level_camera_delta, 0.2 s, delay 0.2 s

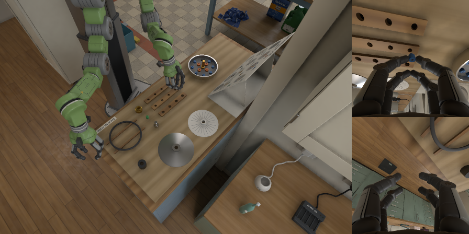R -337 851 304, 1 95 -32, 100 1 5, 36, tips 18 -26 146, 18 26 147, -18 26 147, -18 -26 147. L 26 892 692, 28 94 -20, 59 0 81, 12, tips 18 18 146, 18 -10 146, -18 -6 146, -18 7 146. Base. Camera 1835, 2 87 49, 100 -2 0

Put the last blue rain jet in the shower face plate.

R620502484492480498499t500500500i500500500m500500500r500500500 L534481548500521500488t500496499i500506498m500506497r500494497 B500500500
